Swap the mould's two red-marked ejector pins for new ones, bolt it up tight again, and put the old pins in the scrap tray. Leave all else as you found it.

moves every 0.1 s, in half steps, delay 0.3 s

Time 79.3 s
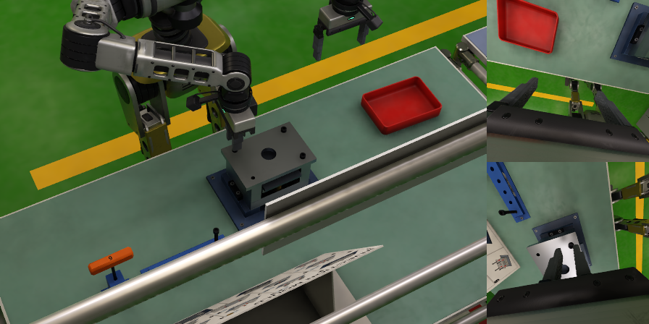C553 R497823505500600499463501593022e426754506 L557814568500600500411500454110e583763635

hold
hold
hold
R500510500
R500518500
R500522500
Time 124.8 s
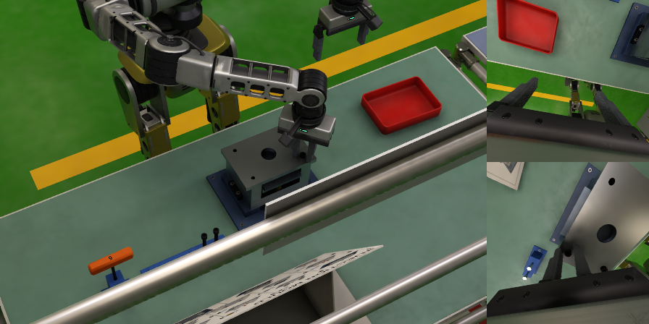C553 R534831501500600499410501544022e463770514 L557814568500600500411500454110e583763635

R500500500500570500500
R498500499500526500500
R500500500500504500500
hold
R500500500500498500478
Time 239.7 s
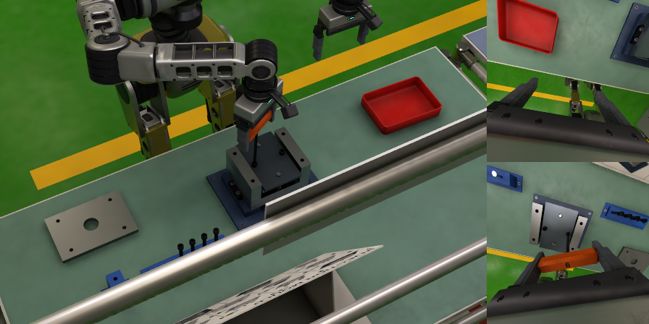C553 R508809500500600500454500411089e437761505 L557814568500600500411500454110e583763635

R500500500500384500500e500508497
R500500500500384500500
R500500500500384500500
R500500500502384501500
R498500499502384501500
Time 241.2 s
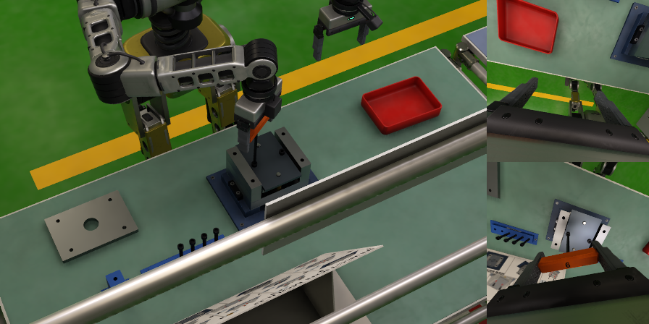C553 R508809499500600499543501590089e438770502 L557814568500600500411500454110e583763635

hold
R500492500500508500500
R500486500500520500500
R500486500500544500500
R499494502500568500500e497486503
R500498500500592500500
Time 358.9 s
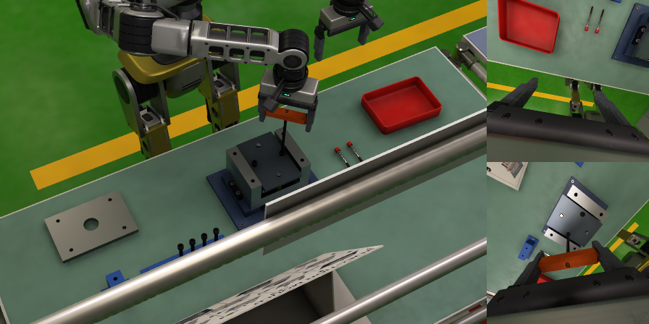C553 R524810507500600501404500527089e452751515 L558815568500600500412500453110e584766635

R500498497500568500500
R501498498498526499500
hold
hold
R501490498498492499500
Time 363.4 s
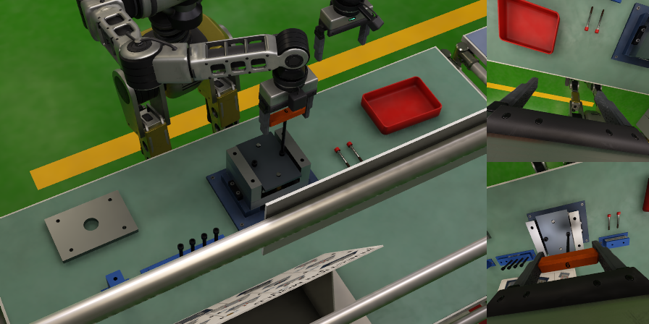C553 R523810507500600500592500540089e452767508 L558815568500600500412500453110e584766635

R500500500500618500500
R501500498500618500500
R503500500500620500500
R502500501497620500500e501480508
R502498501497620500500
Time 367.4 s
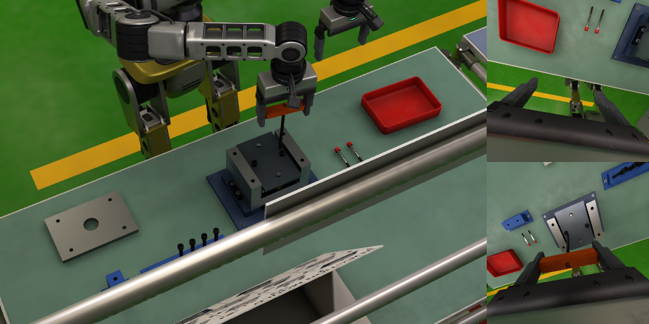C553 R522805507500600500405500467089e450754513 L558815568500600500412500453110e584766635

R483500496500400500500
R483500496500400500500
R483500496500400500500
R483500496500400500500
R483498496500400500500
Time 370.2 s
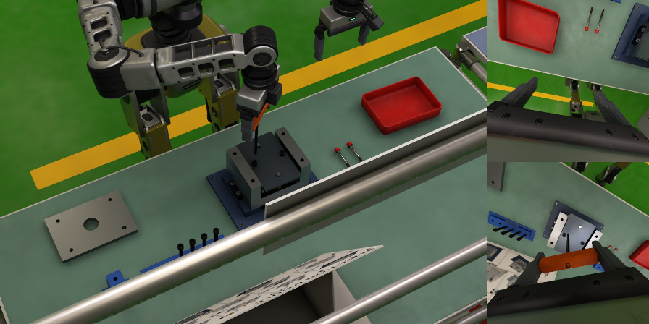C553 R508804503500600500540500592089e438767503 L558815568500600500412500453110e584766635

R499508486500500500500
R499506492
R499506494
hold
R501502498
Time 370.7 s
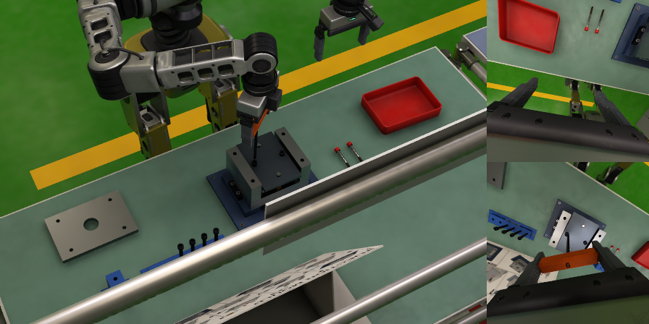C553 R508806500500600500539500592089e438768503 L558815568500600500412500453110e584766635

R500506500
R500512500
hold
hold
hold
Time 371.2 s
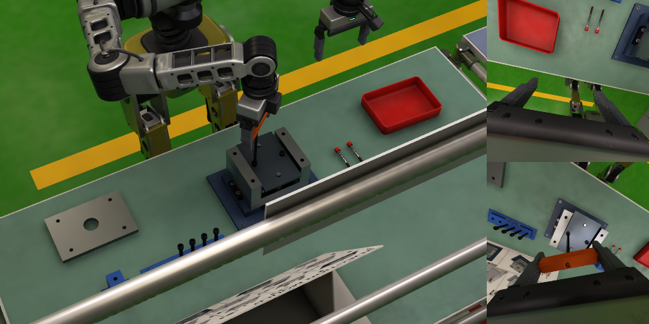C553 R508807499500600500539500592089e438769502 L558815568500600500412500453110e584766635

R500500503500522500500
R500500503500548500500
R502500501500578500500
R502500501500600500500e497488503
R502500501501610498500
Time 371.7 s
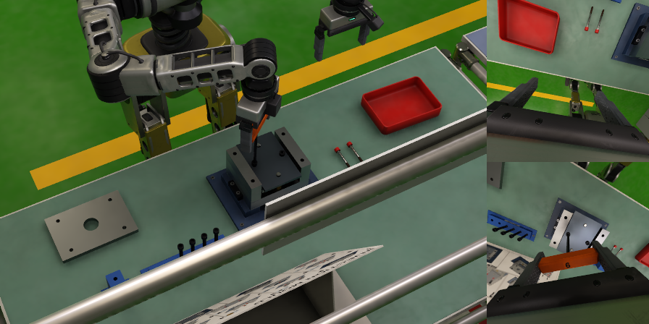C553 R508809499500600500545500590089e438769502 L558815568500600500412500453110e584766635

R500500500501612498500
R502500501500612500500
R502500501500612500500
R502500501500612500500e499486504
R502500501500612500500
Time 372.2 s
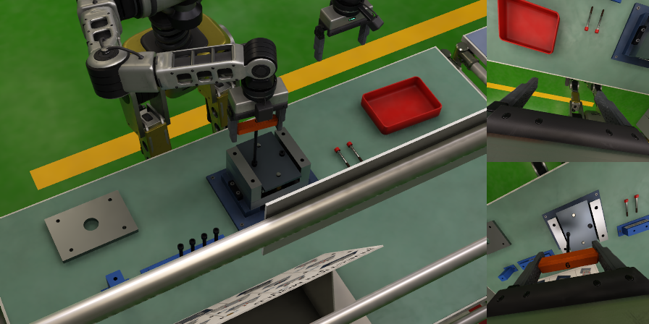C553 R508809500500600500597500523089e437767503 L558815568500600500412500453110e584766635

R502500501500612500500
R502500501498612499500
R500500500498614499500
R500500500500614500500e498482506
R501500498500612500500
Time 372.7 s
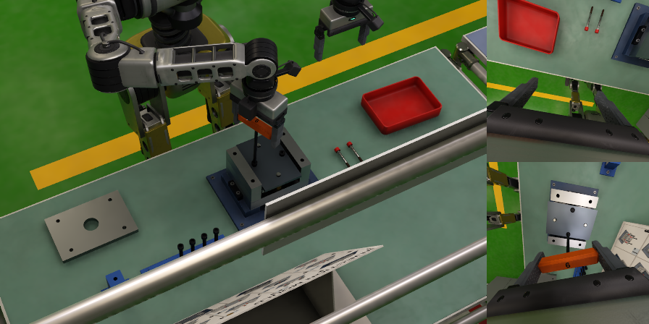C553 R508809500500600500570501428089e437764504 L558815568500600500412500453110e584766635

R501500498500612500500
R500500500500612500500
R500500500500612500500
R500500500500612500500
R500500500500614500500
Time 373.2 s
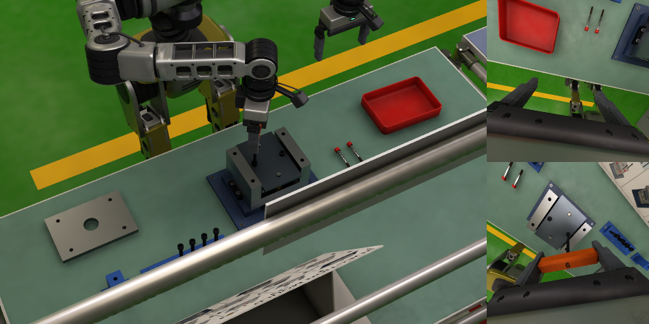C553 R508809500500600500474500403089e437760505 L558815568500600500412500453110e584766635

R500500500500614500500e500478510
R500500500500612500500
R500500500500612500500
R500500500500612500500
R500500500500612500500
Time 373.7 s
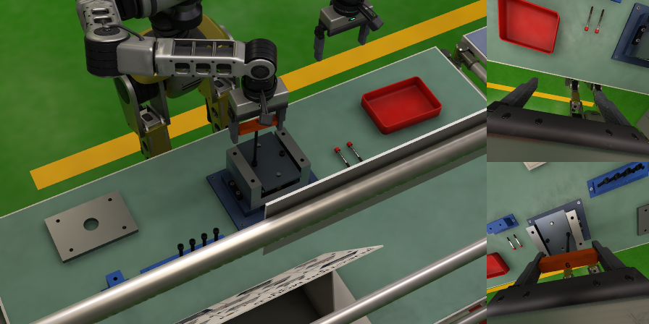C553 R508809499500600500404500473089e436756507 L558815568500600500411500453110e584766635

R500500500500614500500
R500500500500614500500
R500500500500606500500e504478514
R500500500500566500500
R500498500500524500500
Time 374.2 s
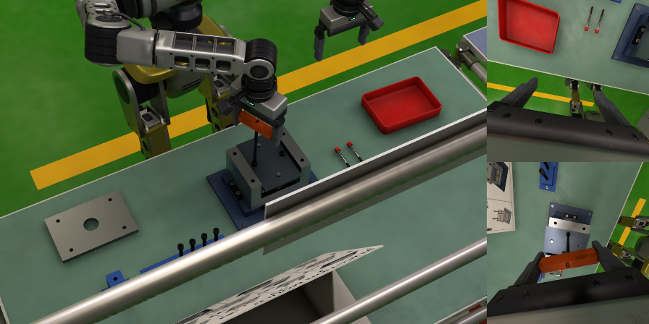C553 R508809499500600500428500569089e436752509 L558815568500600500412500453110e584766635

hold
hold
hold
R500490500500492500500
R500484500500480500500
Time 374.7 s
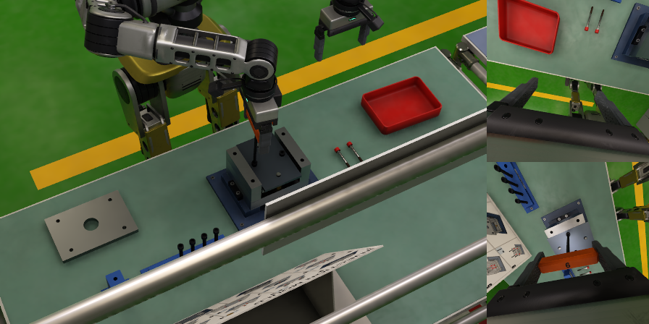C553 R508809499500600500470500595089e437749511 L558815568500600500412500453110e584766635

R500486500500456500500
R500496500500434500500
R500500500500408500500
R500500500500390500500
R500500500500382500500
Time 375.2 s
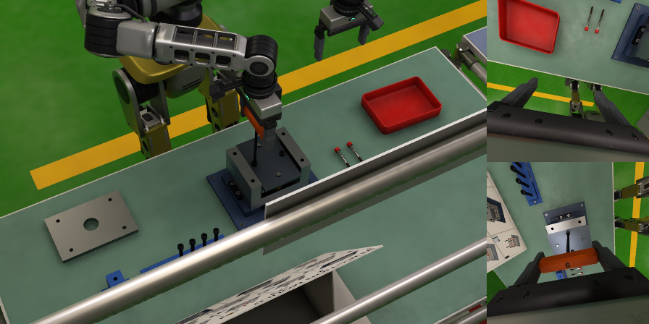C553 R508807499500600500449500586089e437749511 L558815568500600500412500453110e584766635

R503500500500380500500
R502500501500380500500
R502500501500380500500e501514493
R500500500500380500500
R500500500502380501500
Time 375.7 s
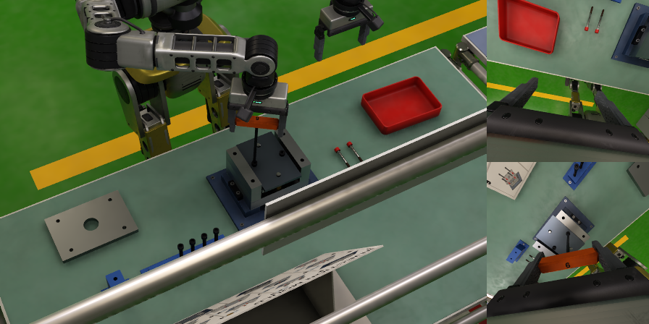C553 R508807499500600500400500501089e437754508 L558815568500600500412500453110e584766635

R500500500502380501500
R500500503501380498500
R499498502501380498500e498510496
R499500502500378500500
R500500500500378500500
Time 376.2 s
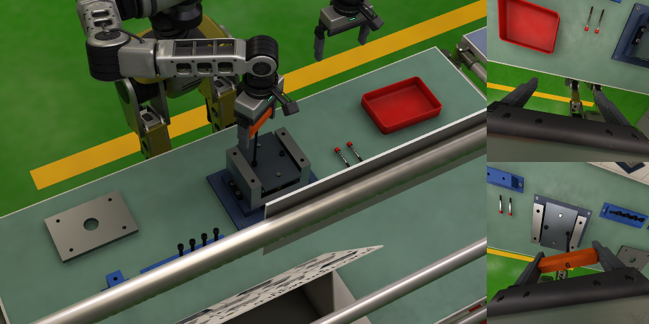C553 R508807499500600500454500411089e437759506 L558815568500600500412500453110e584766635

R500500500500380500500
R498500499500380500500
R499500502502378501500
R499500502502378501500e503510497
R500500500500380500500
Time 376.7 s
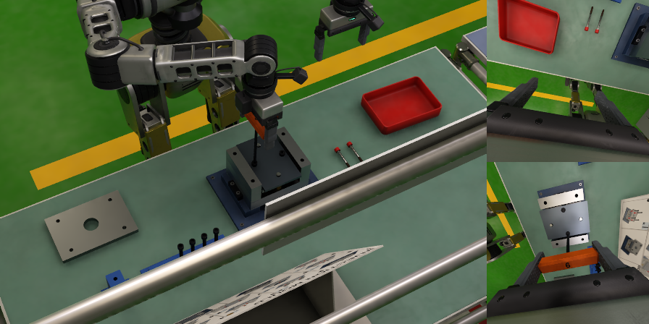C553 R508807500500600500559500419089e437763504 L558815568500600500412500453110e584766635

R500498500501380498500
R500500500500380500500
R500500500500380500500
R500500500500386500500e503502500
R500502500502418501500
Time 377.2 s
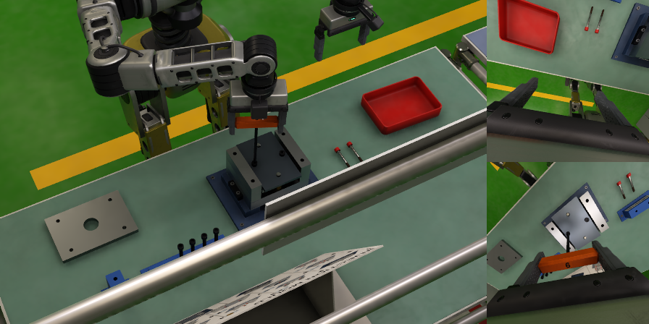C553 R508807500500600500599500516089e437766503 L558815568500600500411500453110e584766635

R500504500500456500500
R500510500500484500500
R498510499500496500500
R500508500
hold
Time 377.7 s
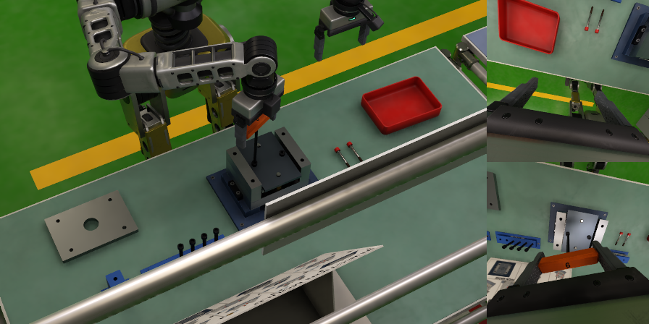C553 R508807500500600500563500578089e438768503 L558815568500600500412500453110e584766635

hold
hold
R500498500500522500500
R500498500500548500500
R499500502500578500500
R500500503500602500500
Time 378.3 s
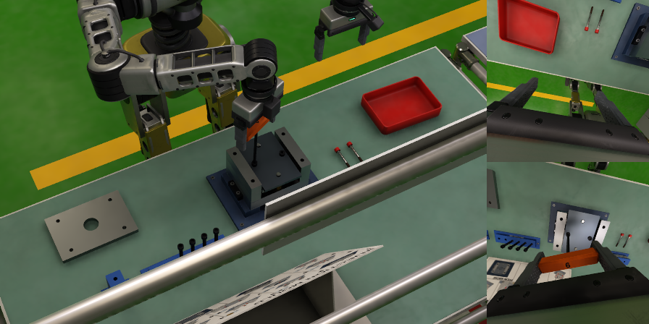C553 R508809499500600500562500578089e438769502 L558815568500600500412500453110e584766635

R502500501500612500500
R502500501500616500500
R502500501500616500500
R502500501500616500500e496484505
R500500500500616500500
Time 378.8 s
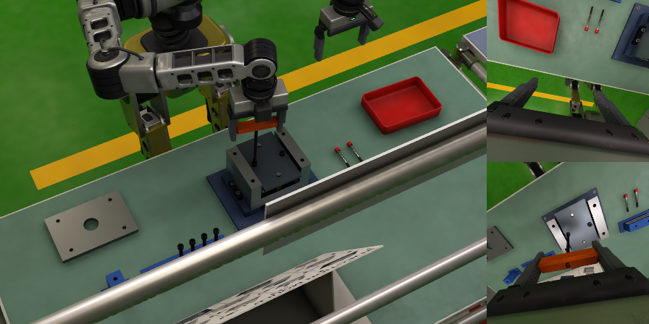C553 R508809500500600500599500516089e437767503 L558815568500600500412500453110e584766635

R500500500500616500500
R500500500500616500500
R500500500500616500500
R500500500500616500500
R500500500499616502500
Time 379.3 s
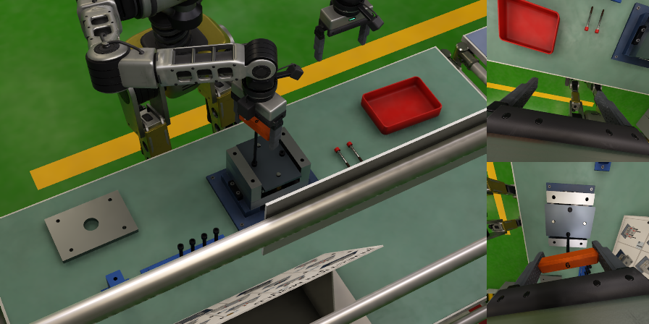C553 R508809500500600500570501428089e437764504 L558815568500600500412500453110e584766635

R500500500499616502500e501478508
R500500500499616502500
R500500500499616502500
R500500500500616500500
R498500499500616500500
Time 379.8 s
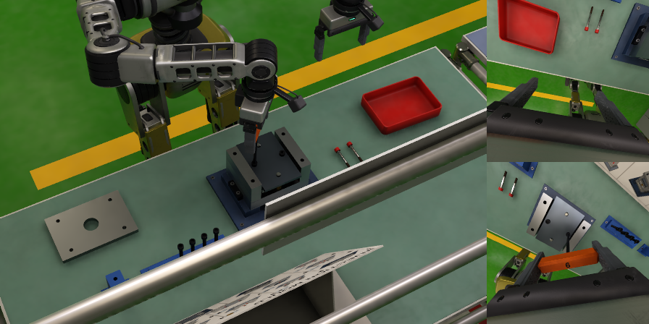C553 R508809499500600500461500408089e437761505 L558815568500600500412500453110e584766635

R498500499500616500500
R500498500499616502500
R500500500499616502500
R498500499500616500500e501476511
R497498500500616500500
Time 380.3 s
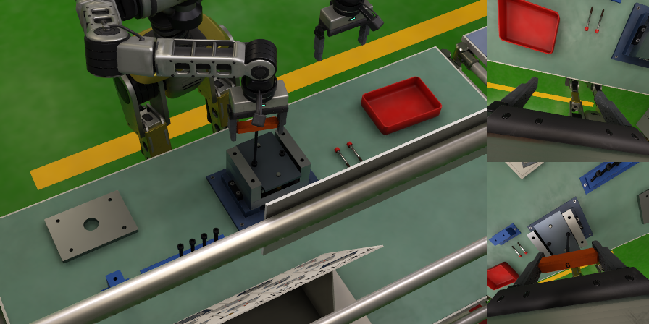C553 R508809499500600500401500489089e436757506 L558815568500600500412500453110e584766635

R499498502499616502500
R499498502499608502500
R500498500500568500500
R500498500500526500500
hold
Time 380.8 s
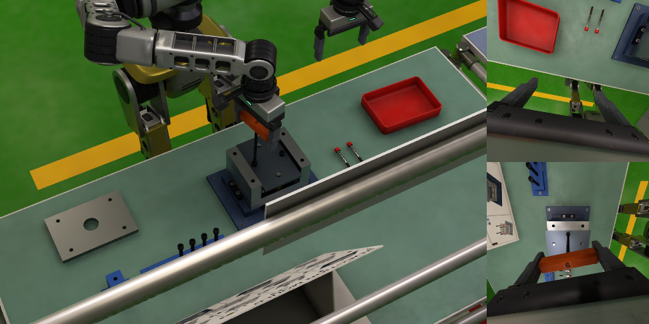C553 R508809499500600500443500582089e436751509 L558815568500600500412500453110e584766635

hold
hold
hold
R500490500500492500500
R500484500500480500500
R500486500500456500500
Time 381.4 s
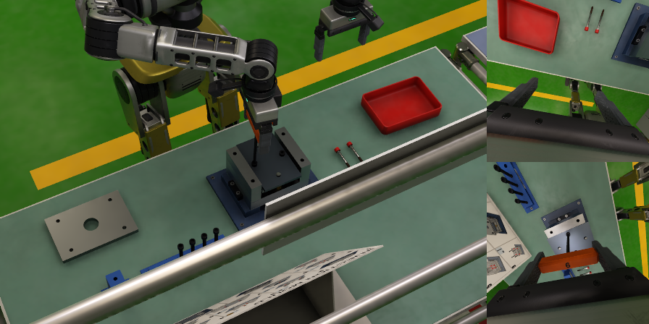C553 R508809499500600500470500595089e437750510 L558815568500600500412500453110e584766635

R500496500500432500500
R500500500502408501500
R500500500502392501500
R500500500501384498500
R500500500501380498500
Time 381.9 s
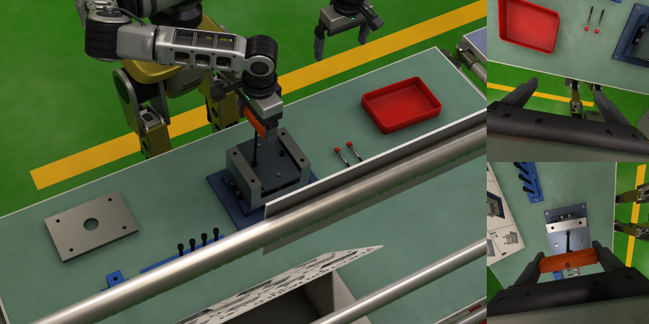C553 R508807499500600500442500582089e437751509 L558815568500600500412500453110e584766635

R502500501500378500500e502514494
R503500500500380500500
R502500501500380500500
R500500500501380498500
R499500502501380498500
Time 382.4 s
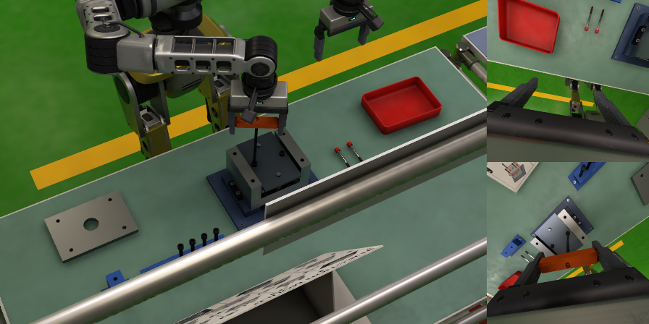C553 R508807499500600500400500490089e437756507 L558815568500600500412500453110e584766635

R500500500500380500500e501510496
R499500502500378500500
R500498503500378500500
R500500500500380500500
R500500500500380500500
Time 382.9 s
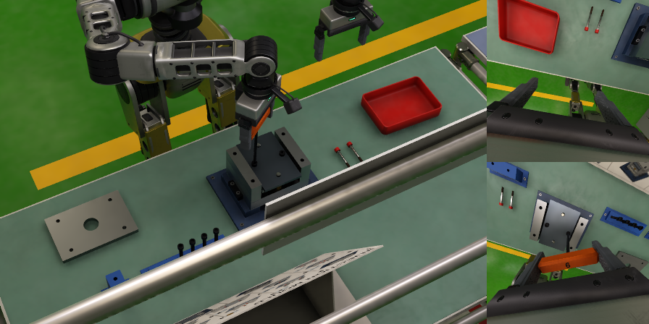C553 R508807499500600500464500407089e437760505 L558815568500600500412500453110e584766635

R499500502502380501500
R499500502502378501500
R500500500501378498500e500508497
R500500500501380498500
R498500499500380500500
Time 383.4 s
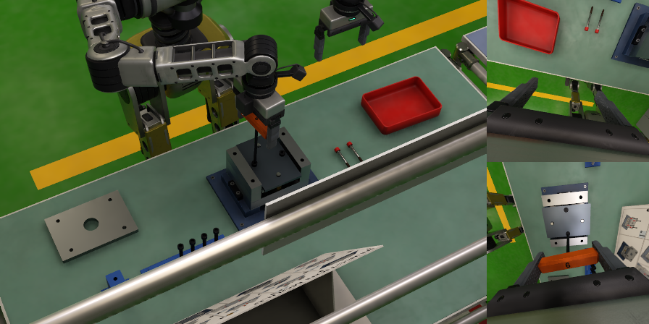C553 R508807500500600500567500426089e437764504 L558815568500600500411500453110e584766635

R498500499500380500500
R500500500500380500500
R500500500500386500500
R500500500500418500500
R500504500500456500500
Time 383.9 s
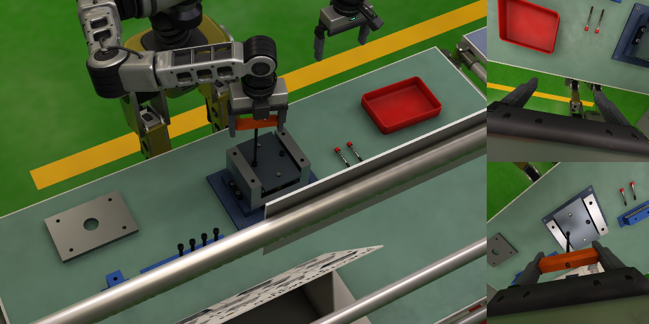C553 R508807500500600500596500527089e437767503 L558815568500600500412500453110e584766635

R500510500500484500500
R500512500500496500500
hold
hold
R500500500
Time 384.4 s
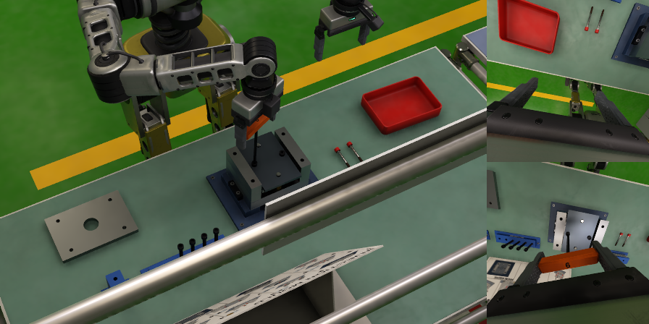C553 R508808500500600500562500578089e438770502 L558815568500600500412500453110e584766635

hold
R500500500500502500500
R500500500500522500500e499492502
R502500501500546500500
R500498503500578500500
R500498503500602500500
R502498501500612500500
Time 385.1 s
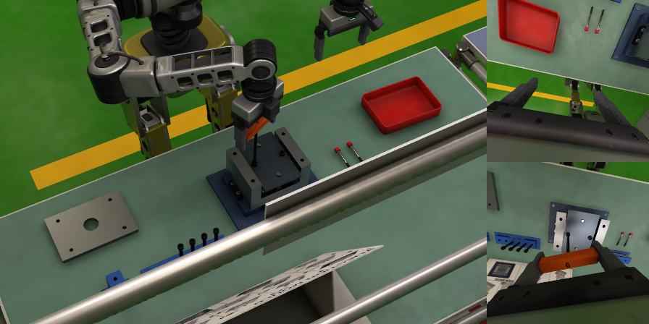C553 R508809499500600500567500574089e437770502 L558815568500600500412500453110e584766635

R502498501500616500500
R502498501500616500500e496484505
R500498500500616500500
R500498500500616500500
R500498500498616499500
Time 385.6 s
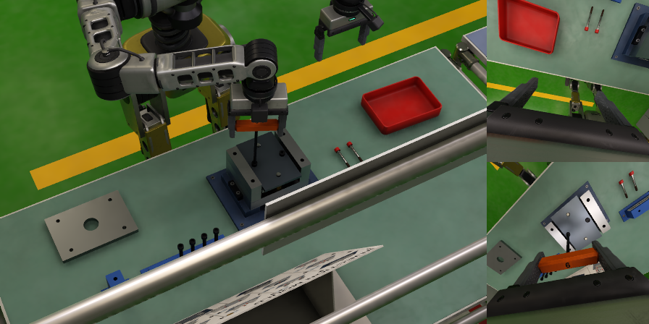C553 R508809500499600500600501494089e438768503 L558815568500600500412500453110e584766635

R502498501498616499500
R502498501500616500500
R501498498500616500500
R500498500500616500500e501482506
R500498500500616500500
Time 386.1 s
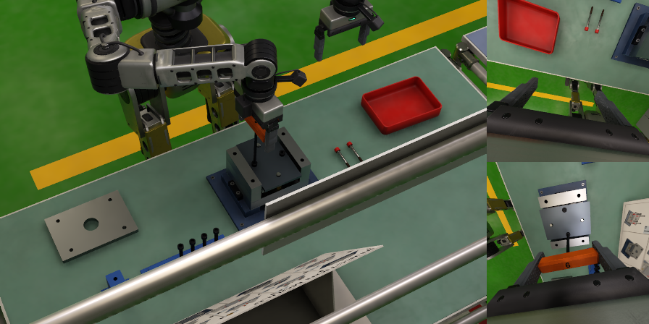C553 R508809500500600500543500410089e437765503 L558815568500600500412500453110e584766635

R500498500499616502500
R500498500499616502500
R500498500500616500500
R498498499500616500500e498480509
R500498500500616500500
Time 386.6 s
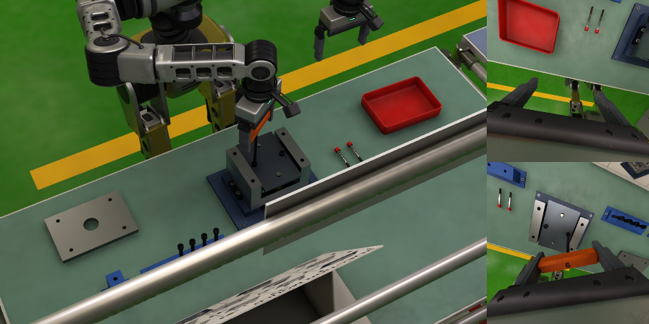C553 R508809499500600500442500418089e437761505 L558815568500600500412500453110e584766635

R500498500499616502500
R500498500499616502500
R497498500500616500500
R497498500500616500500
R499498502500616500500
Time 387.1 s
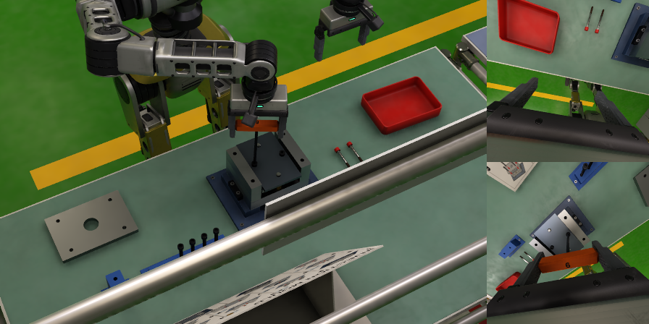C553 R508809499500600500401500511089e437757507 L558815568500600500412500453110e584766635

R499498502499608502500
R500498500500570500500
R500498500
hold
R500498500500500500500
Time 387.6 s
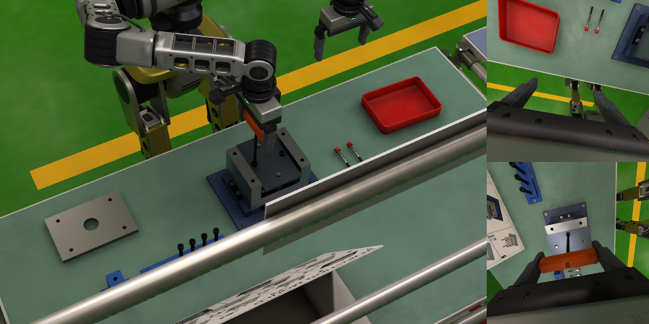C553 R508809499500600500451500587089e436752509 L558815568500600500412500453110e584766635

R500498500500498500500
R500490500500492500500
R500484500500480500500e502490504
R500486500500458500500
R502496501500434500500
R500502500500408500500
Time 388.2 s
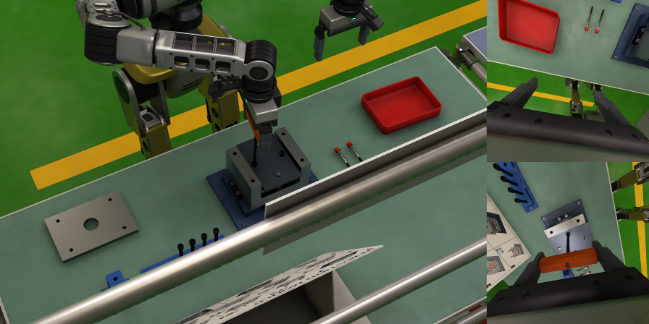C553 R508809499500600500468500595089e436752509 L558815568500600500412500453110e584766635

R500500500500390500500
R500500500500382500500
R500500500500380500500
R502500501500380500500
R502500501500380500500
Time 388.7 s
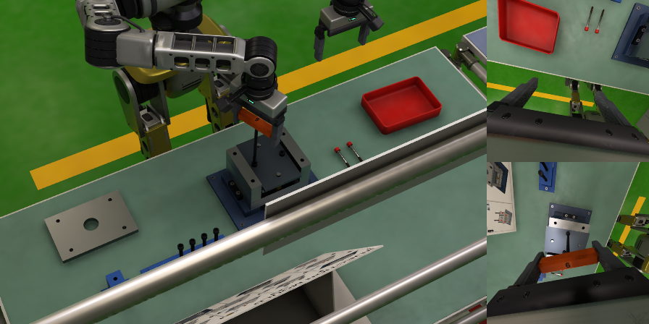C553 R508807499500600500416500554089e436754508 L558815568500600500412500453110e584766635

R500500500500380500500
R500500500500380500500e501512496
R502498501501380498500
R502500501500378500500
R500500500500378500500
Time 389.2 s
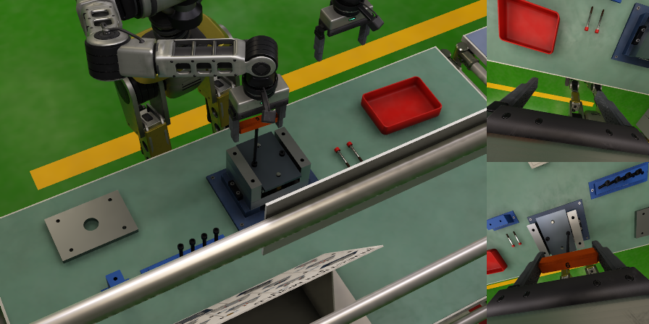C553 R508807499500600500414500449089e437759505 L558815568500600500412500453110e584766635

R499500502500380500500
R499500502502380501500e500508497
R499500502502380501500
R500500500500380500500
R500500500501378498500
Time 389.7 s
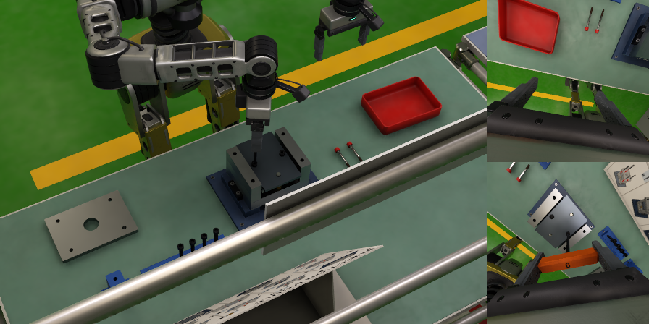C553 R508807500500600500507500400089e437763504 L558815568500600500412500453110e584766635

R499498502500378500500
R498500499500380500500
R498500499500380500500
R498500499502380501500
R500500500502378501500e503506500
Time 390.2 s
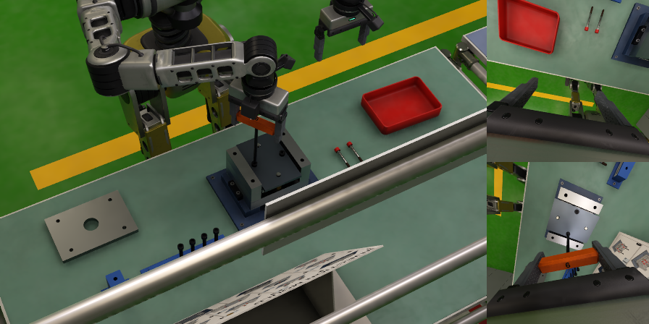C553 R508807500500600500592500462089e437766503 L558815568500600500411500453110e584766635

R500500500500386500500
R500500500500420500500
R500504500500458500500
R500510500500482500500
R500512500
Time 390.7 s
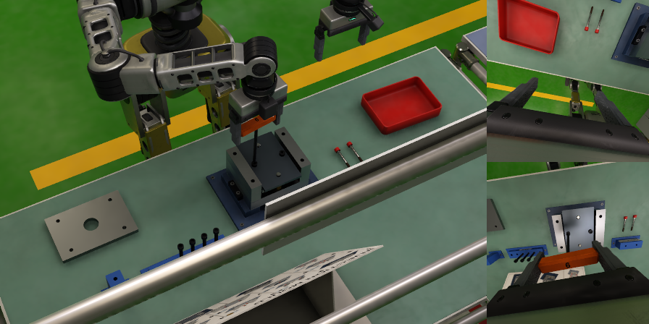C553 R508807499500600500577500564089e438769502 L558815568500600500412500453110e584766635

R500508500
hold
hold
hold
R500498500500522500500
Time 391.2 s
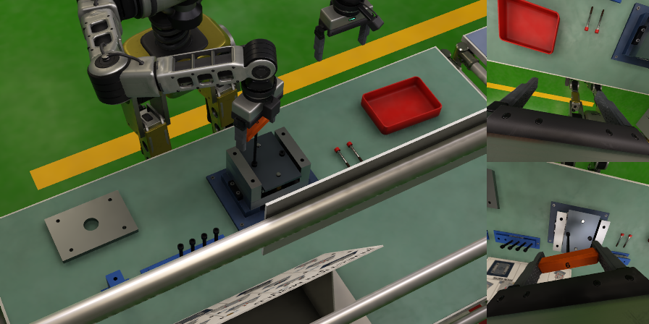C553 R508809499500600500562500578089e438770502 L558815568500600500412500453110e584766635

R500498500500548500500
R500500503500578500500
R500500503500602500500
R502500501500614500500e497486503
R502500501500616500500
